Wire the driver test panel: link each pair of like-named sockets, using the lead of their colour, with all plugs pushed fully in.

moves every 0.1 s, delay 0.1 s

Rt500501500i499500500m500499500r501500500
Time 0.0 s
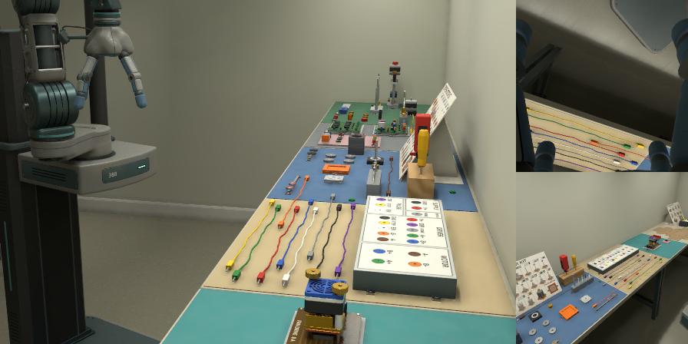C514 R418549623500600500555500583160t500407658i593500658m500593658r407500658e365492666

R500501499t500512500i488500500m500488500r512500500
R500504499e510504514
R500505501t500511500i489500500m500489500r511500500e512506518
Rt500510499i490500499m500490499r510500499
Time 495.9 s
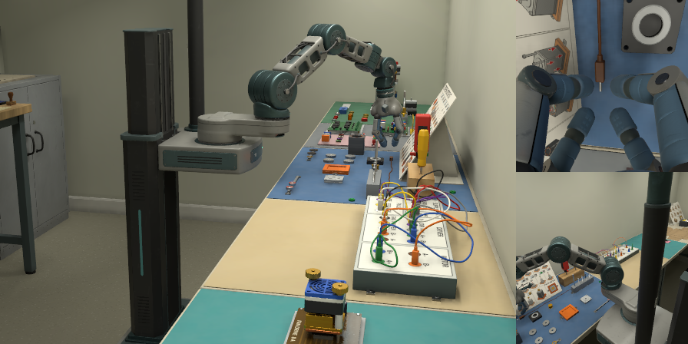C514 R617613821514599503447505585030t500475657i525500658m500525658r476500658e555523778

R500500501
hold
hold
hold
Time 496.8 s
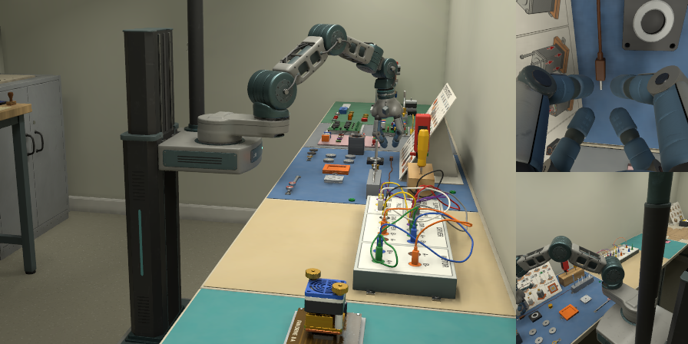C514 R618613821514599504447504585030t500475657i525500658m500525658r476500658e555523777

R503520501501500503500
R504523500
R503518500
R502514500
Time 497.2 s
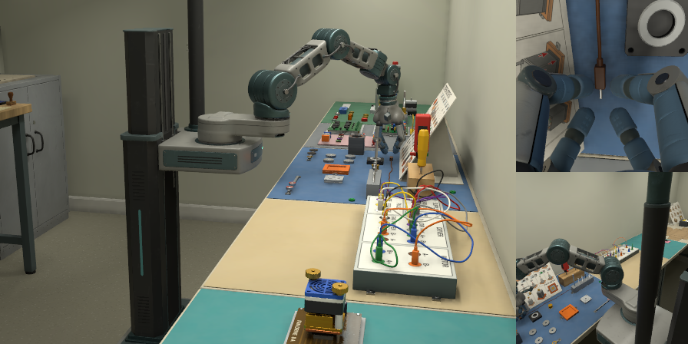C514 R619621821511599504447502585030t500475657i525500658m500525658r476500658e559528779

R502511499t500505500i495500500m500494500r506500500
R502508499
R501505499t500505500i495500500m500494500
Ri499500501m500494500r506500500
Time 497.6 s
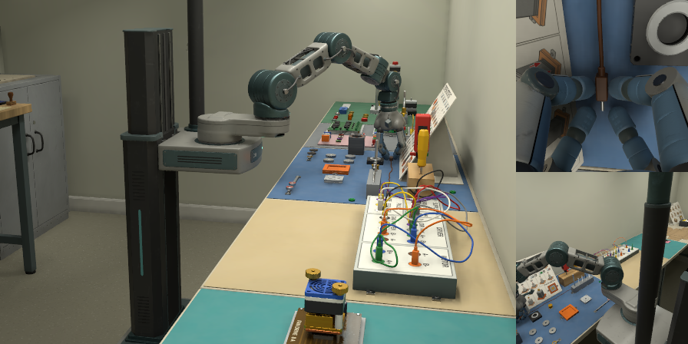C514 R620624821511599505447502585022t500479658i520500657m500520658r480500658e560530779

Rt500499500i502500501m500494500r506500500
Rt500499500m500494500r506500500
Rm500494500r506500500
Rm500494500r506500500
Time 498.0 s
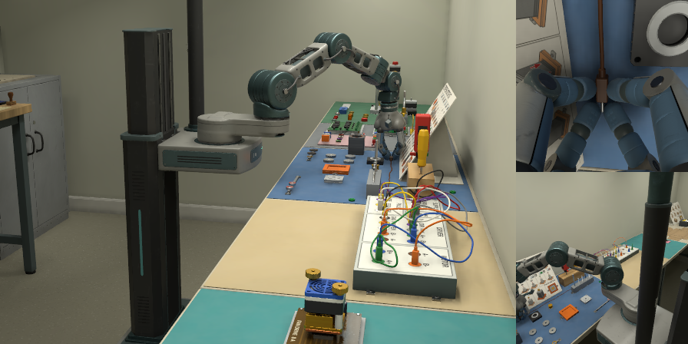C514 R620624821511599505447502585017t500479658i520500657m500514658r486500658e560530779

Rm500494500r504500500
R500503500t500505498i495500498m500493496r507500496
Rt500513494i484500492m500484489r517500489
Rt500519489i474500484m500475481r526500481
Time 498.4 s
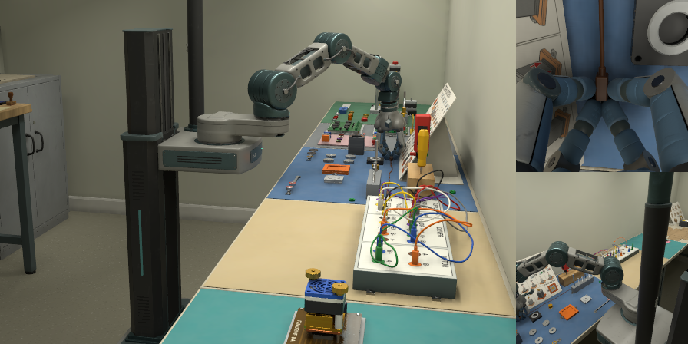C514 R620624821511599505447502585012t500480657i519500657m500510658r489500658e560530779

R500502499t500519490i473500484m500473481r527500481
Rm500476484r523500484
Rt500516491i475500485m500476483r524500483
hold
hold
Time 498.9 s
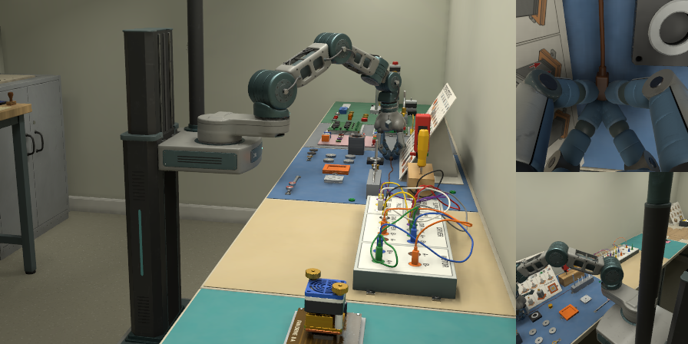C514 R620625821511599505447502585006t500482656i517500655m500508655r493500655e560530779

R499498499
R498493499
R497485500
R496480501
R495478502
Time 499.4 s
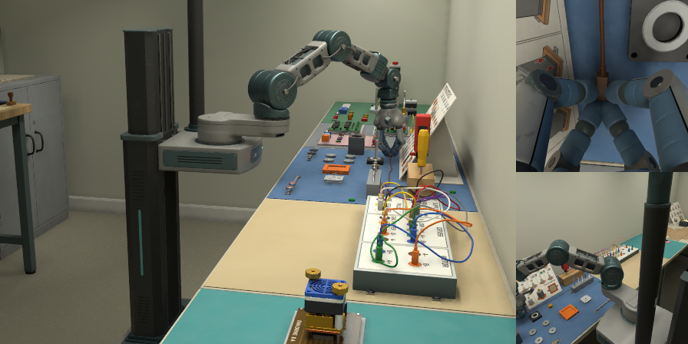C514 R619619821511599505447502585007t500482656i517500655m500508656r493500655e558526778

R495479501
R496486500
hold
hold
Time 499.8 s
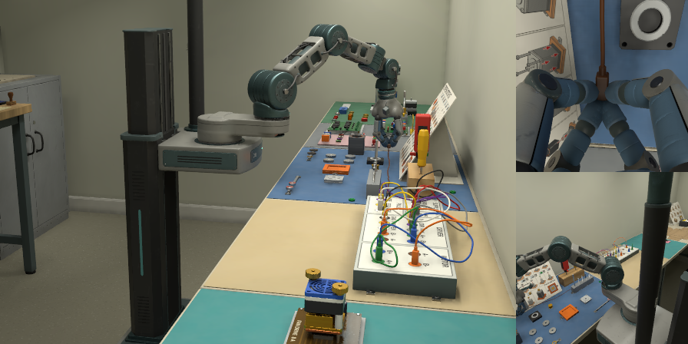C514 R617613821511599505447502585006t500482656i517500655m500508655r493500655e556523777

hold
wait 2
R500488498
R499474494
R498460488500501500500
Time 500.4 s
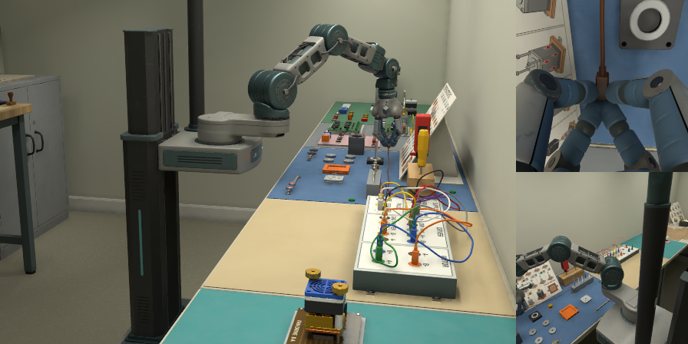C514 R617610821511599505447502585006t500482656i517500655m500508655r493500655e555521776

R496454483500503501500
R496451477500505501500
R495452473501507500500
R494454471503510498500
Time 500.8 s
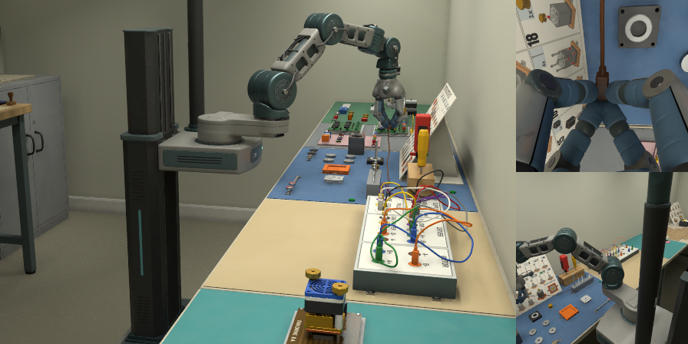C514 R616590813511599505452501588006t500482656i517500655m500508655r493500655e549511768

R492455471504512496500
R491455471506513494500e472480466
R491455473507514492500
R491455474508514491500
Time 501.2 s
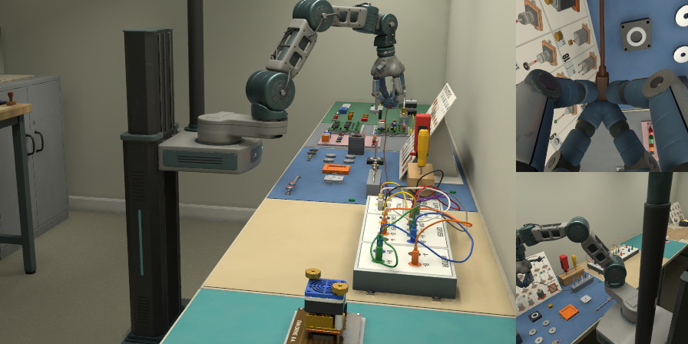C514 R613571801520597510468497595007t500482656i517500655m500508656r493500655e537501754

R491456478508513490500
R491456479508513490500
R491455479508513491500i474501484
R491453479508513492500
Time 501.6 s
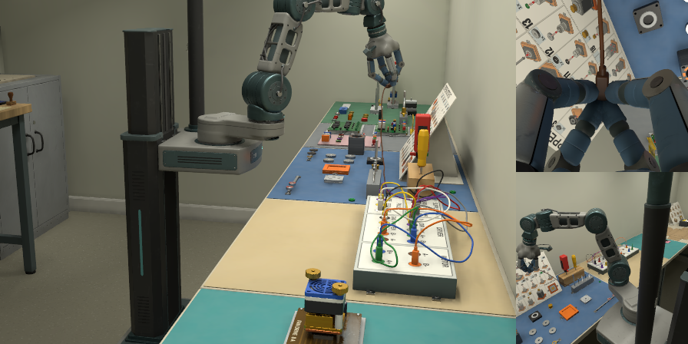C514 R609551791537591516487489598006t500482656i517500655m500508655r493500655e522495742

R491452479507514494500
R492451479506514497500
R493453481504513500500
R494463486503510501500
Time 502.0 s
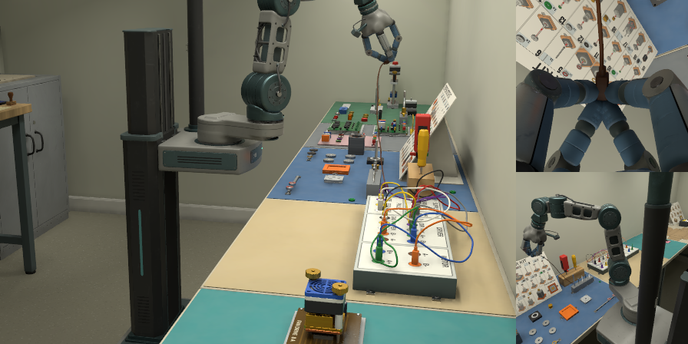C514 R606530781548586516506479598006t500482656i517500655m500508656r493500655e515493738

R496475492502507501500
R497482492501505501500
R497483492501505501500
R497483493501505501500
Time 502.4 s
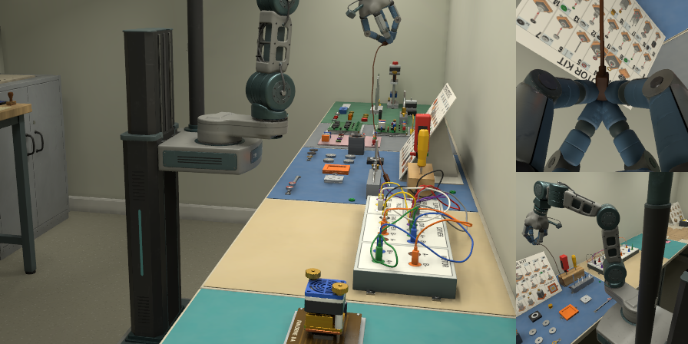C514 R603519777548586515516475595006t500482656i517500655m500508655r493500655e515492744

R495484494501505501500
R492485495501505501500
R490485494501505501500
R490485493501505501500
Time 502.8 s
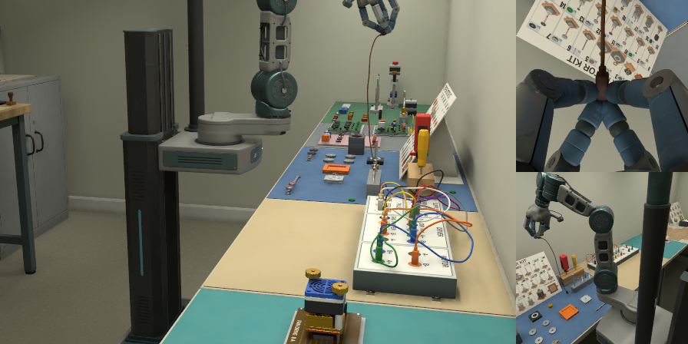C514 R601511774548586514523472593006t500482656i517500655m500508655r493500655e513492758

R490485492501506501500
R479483490503508501500t500516492i474501484e484500511
R463481489505511502500i474501484e474500507
R452482485506512502500i474501484e468502507
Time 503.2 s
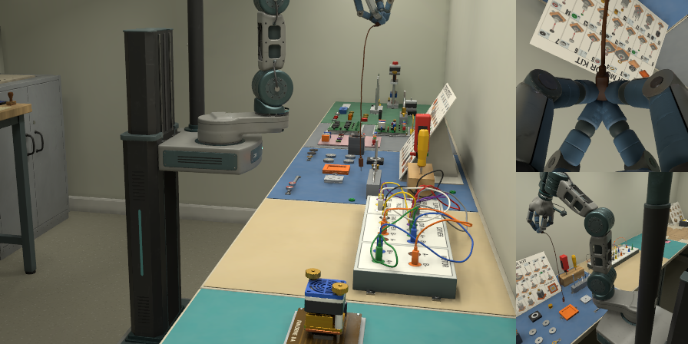C514 R593504770548587512533469589006t500482656i517500655m500508655r493500655e506492763

R450488484506513502500i474501484
R454494478505513502500i474501484
R458498469503514501500i474501484
R464501460500515501500i474502484
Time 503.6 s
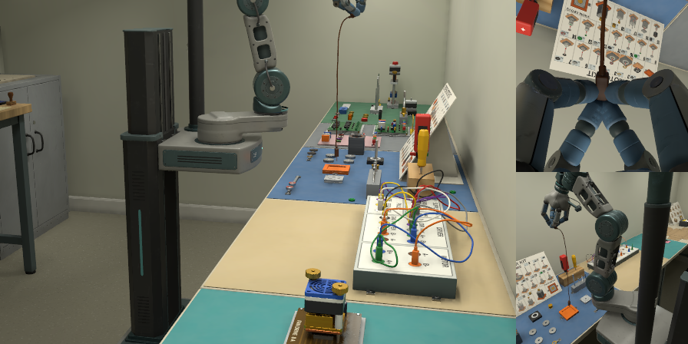C514 R572499762549586510550462578007t500482656i517500655m500508655r493500655e492495765

R470504456498515501500i474502484
R474506453497516501500i474502484
R475507451496516502500i474502484
R476508451495516502500i474502484e499506509
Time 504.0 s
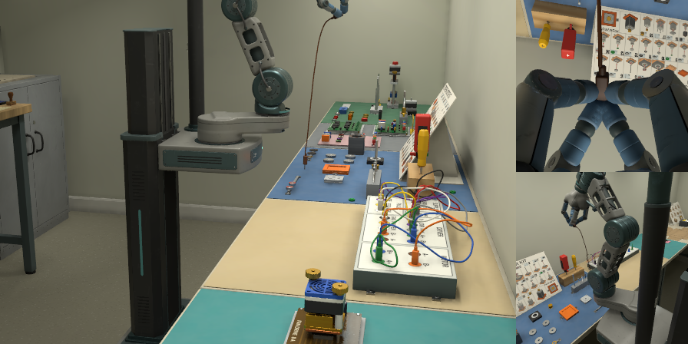C514 R559501743550586497566463565007t500482656i517500655m500508655r493500655e486499766

R479510451495517502500i474502484e502506511
R480512451494517502500i474502484
R481515451494517503500i474502484
R483518450495517503500i474502484
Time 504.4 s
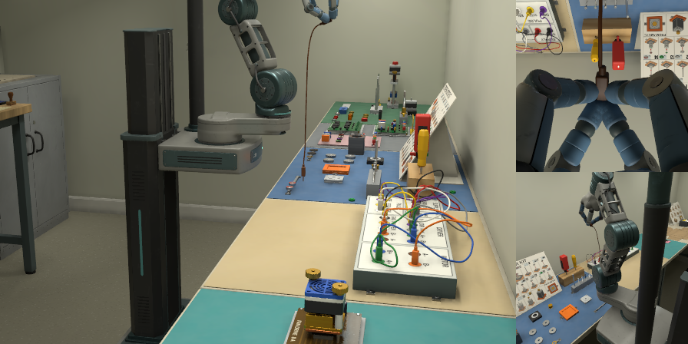C514 R550505722546586479581469550007t500482656i517500655m500508655r493500655e486501769

R485520451496517503500i474502484
R485524452497517503500i474502484
R486527453498516502500i474502484
R487531455498516502500i474502484
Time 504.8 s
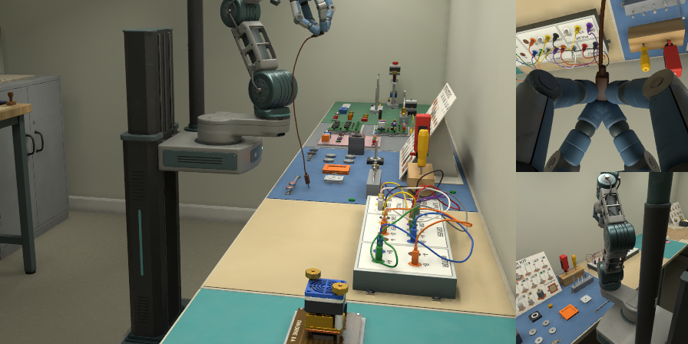C514 R543514702536587466592474529007t500482656i517500655m500508655r493500655e487502768

R487534456499516501500i474502484
R488535458500515500500i474502484
R488535458500515500500i474502484
R488535458501515500500i474502484
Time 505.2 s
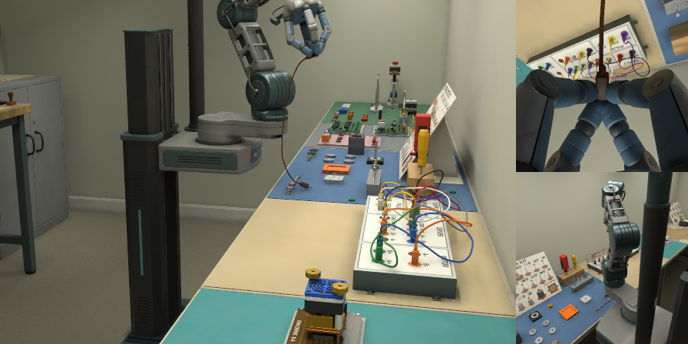C514 R537529684527587459596474508007t500482656i517500655m500508656r493500655e482503760

R489535459502515500500i474502484
R488535457504515500500i474502484
R488534457506514501500i474502484
R489534457508514501500i474502484
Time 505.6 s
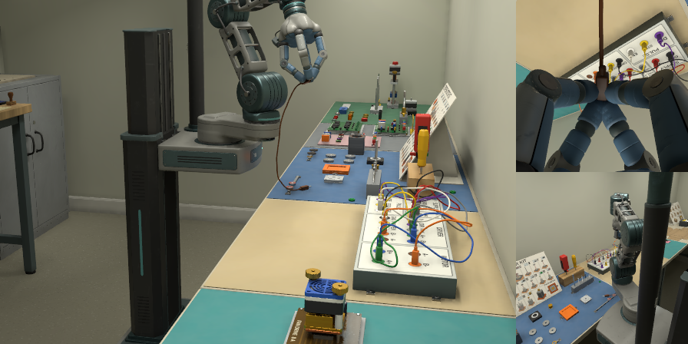C514 R532543666517589458596475485007t500482656i517500655m500508655r493500655e479500746

R489534456510515501500i474502484
R488533456511515502500i474502484
R489533456511514502500i474502484
R489533456511514502500i474502484
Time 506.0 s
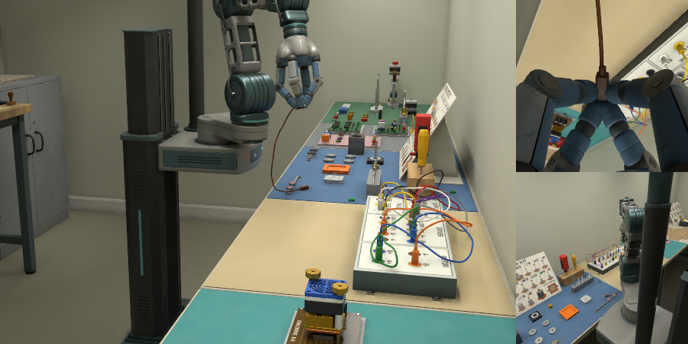C514 R527557648507595470590482461007t500482656i517500655m500508655r493500655e488493727

R488533456511515502500t501515492i474502484
R488534455510515502500t501515492i474502483
R488534455509515502500t501515492i474502483
R488534456508515501500t501516492i474502484
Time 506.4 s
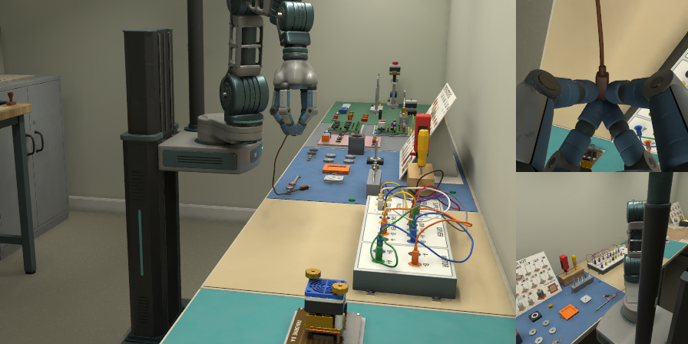C514 R522571630499599485580492440007t500482656i517500655m500508655r493500655e497494702

R489535456506515501500t501516492i474502484
R488535456504515501500t501515492i474502484
R489535457502515501500t501515492i474502484
R492525470500510501500t501515492i474502484
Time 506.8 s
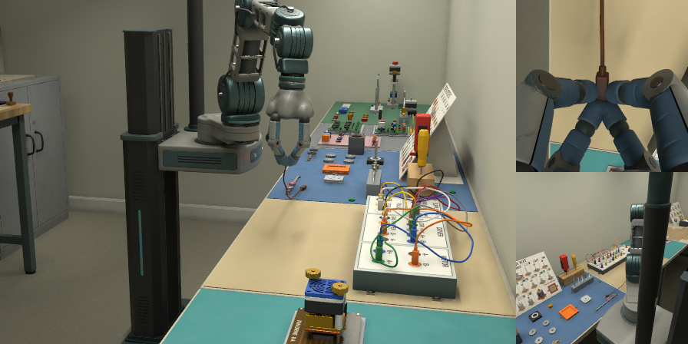C514 R517586612495600496564500424007t500482656i517500655m500508655r493500655e501504679

R497512487t501516492i474502484
R500502498499501500500t501516492i474502484
Rt501515492i474503483
Rt501515492i474503483
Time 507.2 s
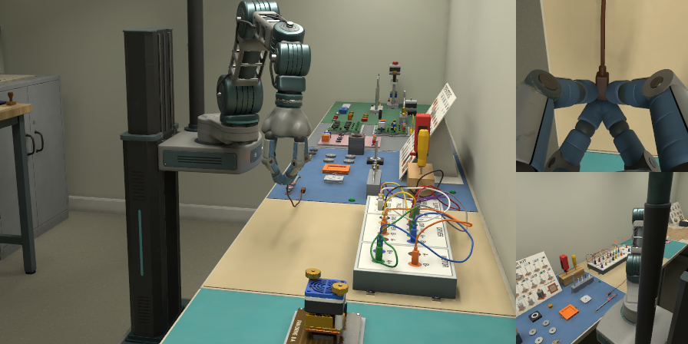C514 R516590607494600496559500419007t500482656i517500655m500508655r493500655e501506676

Rt501515492i474503484
Rt501515492i474503484
Rt501515492i474503483
R499500501t501515492i474503483
R499500501t501515492i474503483
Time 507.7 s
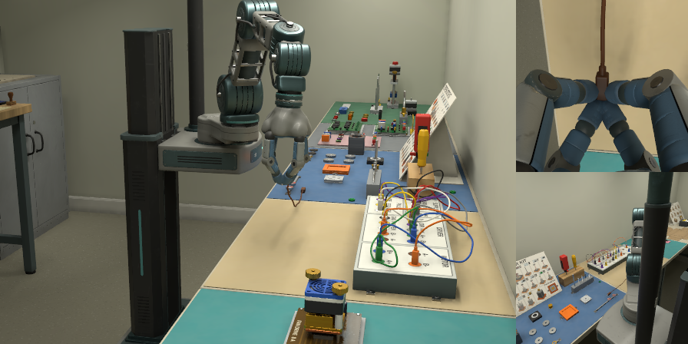C514 R516590607494600496559500419007t500482656i517500655m500508655r493500655e501506676

Rt501515492i474503483
Rt501515492i474503483
Rt501515492i474503483
R499504495499501500500t501515492i474503483
R495517480497507500500t501515492i474503483
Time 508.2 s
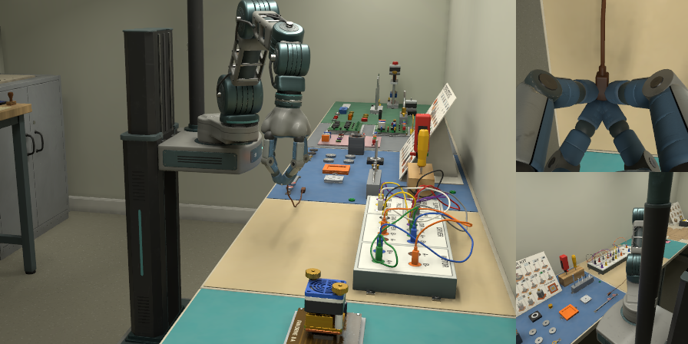C514 R516591606494600495559500419007t500482656i517500655m500508655r493500655e501506676

R490530466494512499500t501515492i474503483
R488537461491512499500t501515492i474503483
R488538464490510499500t501515492i474503483
R490542470490508499500t501515492i474503483
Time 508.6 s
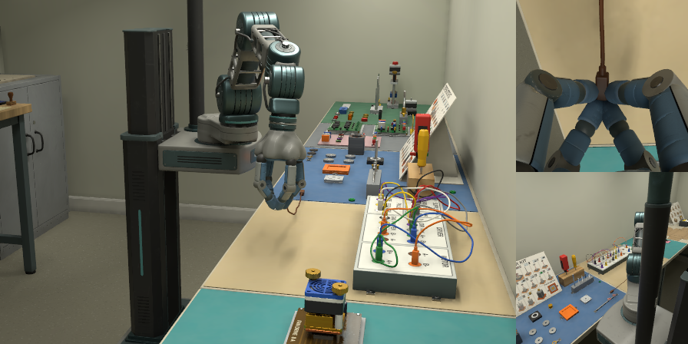C514 R511605591493599486545490411007t500482656i517500655m500508655r493500655e501515666

R493543476493506499500t501515492i474503483
R496535484502503500500t501515492i474503483
R498525490510502500500t501515492i474503483
R499518494511501500500t501515492i474503483
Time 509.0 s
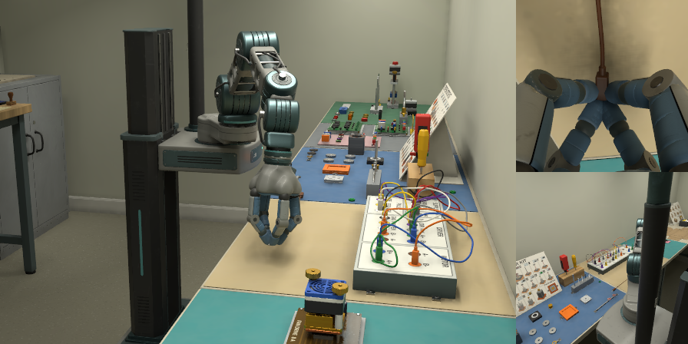C514 R509620583493599489539492408007t500482656i517500655m500508655r493500655e501529656

R499513497507500500500t501510495i482502490m500483489r516500489
R500507499503500500500t500502499i496501498m500496498r504500498
R500503500t500498500i502500500m500502500r498500500
Rt500497500i503500500m500504500r496500500
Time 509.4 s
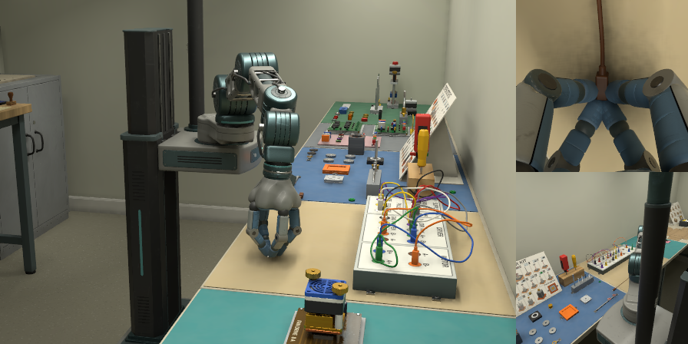C514 R509624583493600496539499408009t500480657i519500656m500508656r492500656e500537653

R499501500t500494500i506500500m500510500r490500500
Rt500492500i509500500m500518501r482500501
Ri509500501m500514501r485500501
R501498500t500499501i503500502r491500502
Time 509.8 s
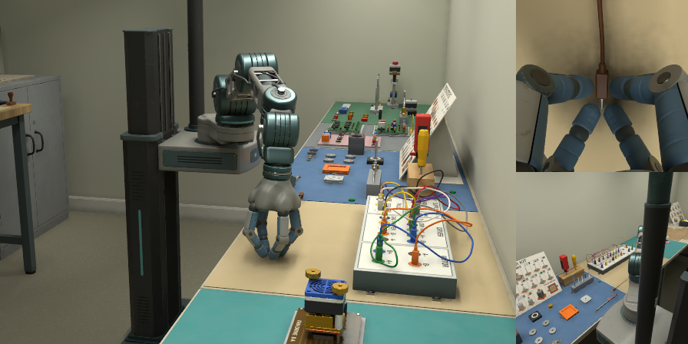C514 R509624583493600495539499408030t500473657i527500656m500522656r478500656e500537653

R501495500i498500501m500503501
R500488501i497500501r499500501
R500480501
R500473500
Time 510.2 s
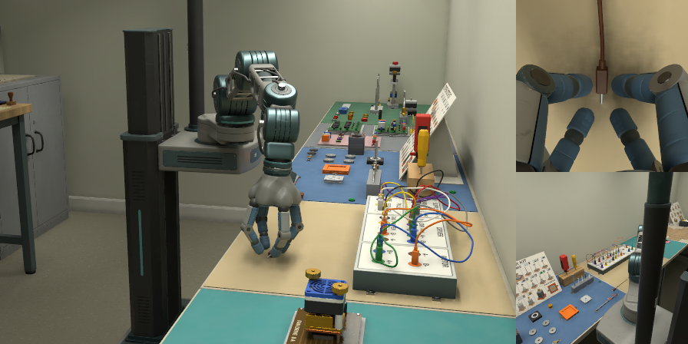C514 R509619583493600495539498408032t500474658i526500657m500525657r475500657e500534654

R500474500
R500484500
hold
R500500500
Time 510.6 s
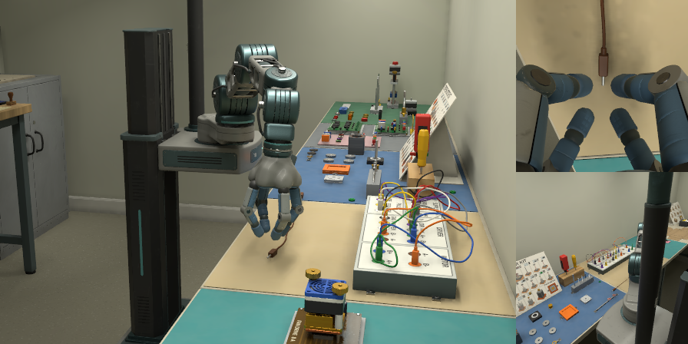C514 R509612583493600495539498408032t500474658i525500658m500525657r475500658e500532655

hold
R500496500
R500485500
R499473504
